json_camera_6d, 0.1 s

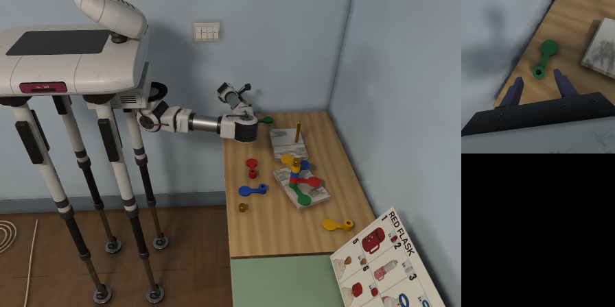R 87 -215 1827, 49 30 82, 67 48 -57, 62. Base. Camera 1124, 0 -76 -65
{"arm": {"position": [0.087, -0.215, 1.827], "rotation": [0.562, -0.827, -0.033, 0.670, 0.478, -0.567], "gripper": 0.062}, "base": [0.000, 0.000, 0.000]}

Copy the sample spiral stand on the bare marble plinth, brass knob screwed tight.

{"arm": {"position": [0.087, -0.215, 1.828], "rotation": [0.557, -0.830, -0.030, 0.677, 0.474, -0.563], "gripper": 0.062}, "base": [0.000, 0.000, 0.000]}
